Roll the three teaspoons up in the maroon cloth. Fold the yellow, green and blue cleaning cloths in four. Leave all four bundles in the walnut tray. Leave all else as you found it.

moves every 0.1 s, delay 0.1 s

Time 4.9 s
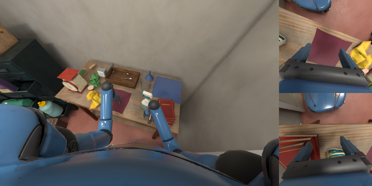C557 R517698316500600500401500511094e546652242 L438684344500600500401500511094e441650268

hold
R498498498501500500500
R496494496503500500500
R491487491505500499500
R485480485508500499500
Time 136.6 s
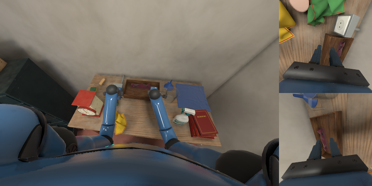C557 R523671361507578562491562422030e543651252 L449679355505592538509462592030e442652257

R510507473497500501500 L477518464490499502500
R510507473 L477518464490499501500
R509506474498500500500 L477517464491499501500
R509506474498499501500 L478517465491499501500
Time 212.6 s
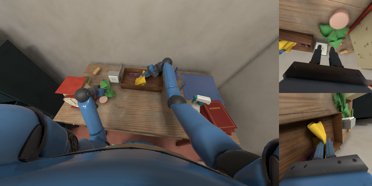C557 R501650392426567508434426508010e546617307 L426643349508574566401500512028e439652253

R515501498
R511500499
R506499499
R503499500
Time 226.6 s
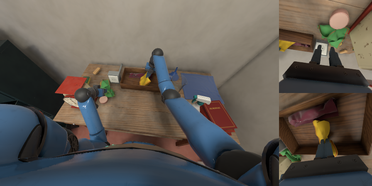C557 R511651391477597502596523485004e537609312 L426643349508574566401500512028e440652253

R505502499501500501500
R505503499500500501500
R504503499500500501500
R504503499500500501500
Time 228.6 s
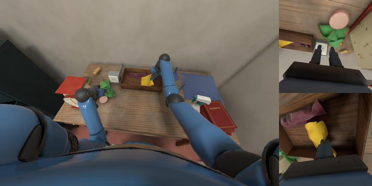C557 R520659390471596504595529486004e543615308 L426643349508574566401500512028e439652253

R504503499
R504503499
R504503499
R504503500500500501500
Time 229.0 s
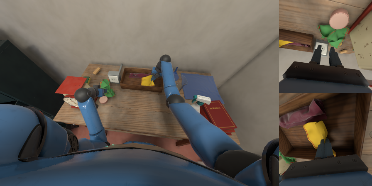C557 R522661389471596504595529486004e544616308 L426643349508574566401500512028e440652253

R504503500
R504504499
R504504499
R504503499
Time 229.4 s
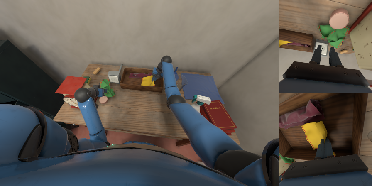C557 R524662389470595504594530486004e545617307 L426643349508574566401500512028e439652253

R504504499
R504504499
R504504499500500499500
R504504499
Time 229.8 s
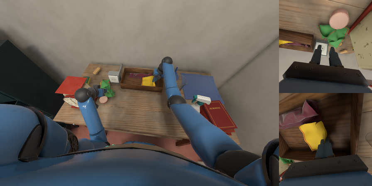C557 R526664389470595504594530486004e546617307 L426643349508574566401500512028e439652253

R504504499
R504504499500500499500
R504504499
R504503499500500499500
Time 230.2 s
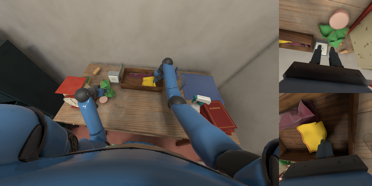C557 R527666388471596504595529486004e546618307 L426643349508574566401500512028e439652253

R504503500
R504504500500500499500
R504504499
R503504499499500498500
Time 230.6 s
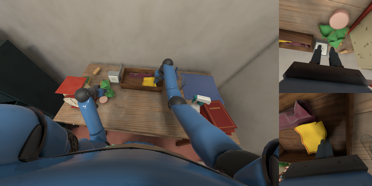C557 R529668388473596504595527486004e547618307 L426643349508574566401500512028e439652253

R504504499
R504503499500500499500
R504504499500500499500
R504504500500500498500
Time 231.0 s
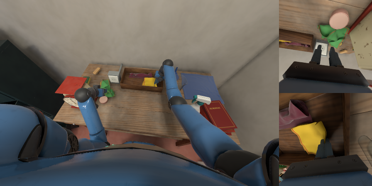C557 R531670388475597503596525486004e547618306 L426643349508574566401500512028e440652253

R504504500500500498500
R503504499500500498500
R503503499
hold
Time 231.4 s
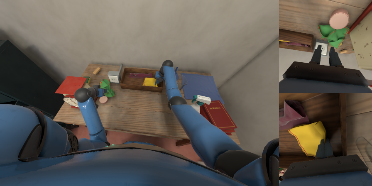C557 R532671388478597503596523486004e547618306 L426643349508574566401500512028e440652253

hold
hold
R500501500500500500522
hold
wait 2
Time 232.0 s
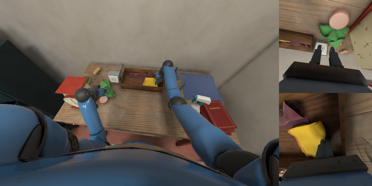C557 R533672388478597503596523486015e547618306 L426643349508574566401500512028e440653253

hold
hold
R500498499
R501497499
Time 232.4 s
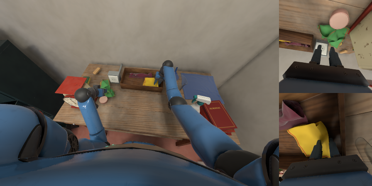C557 R533672388478597503596522486026e547618306 L426643349508574566401500512028e440653253

R501497500
R501497500
R500497500
R500498500
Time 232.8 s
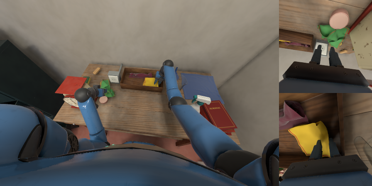C557 R533671388478597503596523486026e547618306 L426643349508574566401500512028e439652253

hold
hold
R501494499500501500500 L500502501500498500526
R502487499500502500500 L501506502500496500500
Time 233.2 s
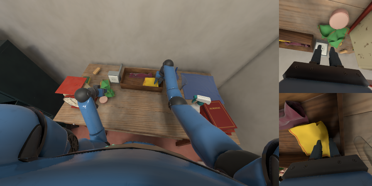C557 R533669388478597503596522485026e547618306 L426644349507574567401500511028e440653253

R503479499500505500500 L501510504499494500500
R503472498499508500500 L501513506499491500500
R502470497500512501500 L502514506499490500500
R501473496501515501500 L502513506498491500500
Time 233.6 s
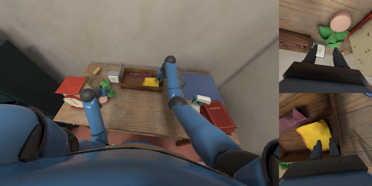C557 R534658387478597506594523473026e548619306 L427649352499575566400500499054e441653251

R499479493501516501500 L501511505498493500500
R497484492502516503500 L500510505499494500500
R495489491503516504500 L500508504500496500500
R495493490503515504500 L500506503499497500500
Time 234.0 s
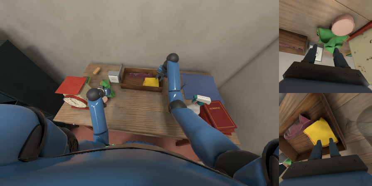C557 R533650384477596515583528451026e548625301 L427654354493577564401500489054e441653251

R495494489503515505500 L500505503499497500500
R495495489504516505500 L500506504499497500500
R495495488504516505500 L500506504499498500500
R495495488503515505500 L499505503499498500500
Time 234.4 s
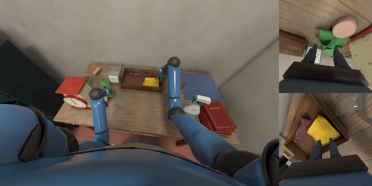C557 R531648379475593525569536437026e547630295 L427656356491578562401500485054e441653252

R496496489503515506500 L499505503499498500500
R495496488503515506500 L500505503499498500500
R495497487502515507500 L500505503
R494498486501514508500 L499504503500499500500
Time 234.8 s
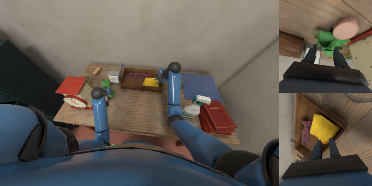C557 R529646374474590536549544425026e547636287 L427659357489579561402500483054e441653253

R494498485500514508500 L499504503
R494498485500514509500 L500504503
R494499485500514509500 L500504502
R494499485499514509500 L500504502500499500500
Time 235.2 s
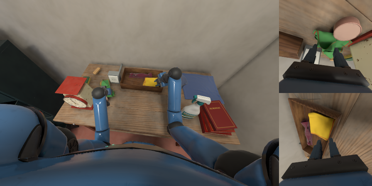C557 R526645366471585543521550416026e547643277 L426661359489579561402500482054e441653253

R494498486500514510500 L500504503
R494498486500514510500 L499504503
R494499485500514509500 L499504503
R495499486500513508500 L500504502
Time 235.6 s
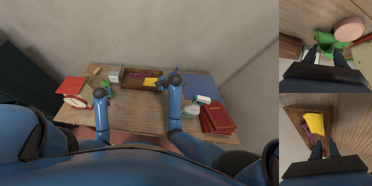C557 R524645360469581550495551414026e546647268 L426663360488579561402500481054e441652253

R496499489500509506500 L500502501
R497499493500505504500 L500501501500499500500
R499499497499503502500
R500500500
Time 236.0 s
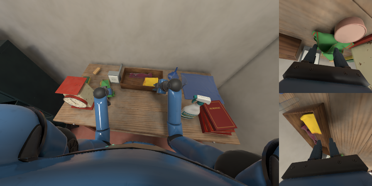C557 R522644357469579553482550415026e546648264 L426664361487579560402500480054e441653254

R500500501500500500500
R500500500
L500500499500500500460
L500500500500500500460
L500500500500500500460
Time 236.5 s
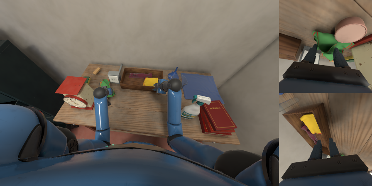C557 R522644357469579553482550415026e546648264 L426664361487579560402500480054e441652254

hold
hold
L500499500500500500460
L500499500500500500490
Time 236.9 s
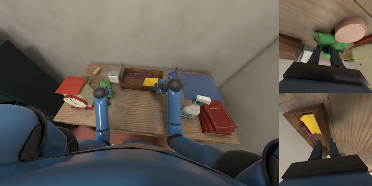C557 R522644357469579553482550415026e546648263 L426664361487579560402500480027e441652254

L500500500500500500493
L500500500500500500493
hold
L500500500500500500492
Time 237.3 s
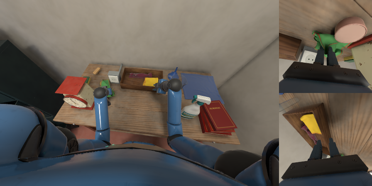C557 R522644357469579553482550415026e546648263 L426664361487579560402500480016e441652254

L500500500500500500495
hold
hold
hold
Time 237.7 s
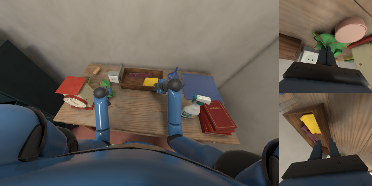C557 R522644357469579553482550415026e546648264 L426664361487579560402500480006e441652254

hold
hold
hold
hold
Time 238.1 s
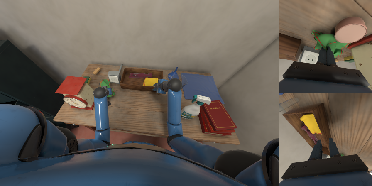C557 R522644357469579553482550415026e546648263 L426664361488579560402500480005e441652254

R500498500 L500498499
R500494500e500496501 L500493499e500496500
R500488500e500489500 L500487500e500489500
R500482499e500483500 L500482500e500483500
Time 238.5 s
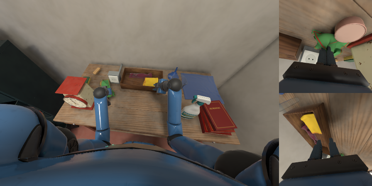C557 R522644357469579553482550415026e546647264 L426663361487579560402500480005e441652254

R500477499e500480501 L500478500e500480501
R500473500e500478503 L500474500e500479502
R500475500e500478503 L500475500e500479501
R500479500e500480500 L500478500e500480500
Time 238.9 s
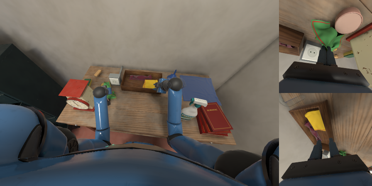C557 R522642357469579553482550415026e546646265 L426662361487579560402500480005e441651255

R500480500e500480500 L500480500e500480500
R500480500e500480500 L500479500e500480499
R500479500e500480500 L500479500e500480499
R500479500e500480500 L500479500e500480499
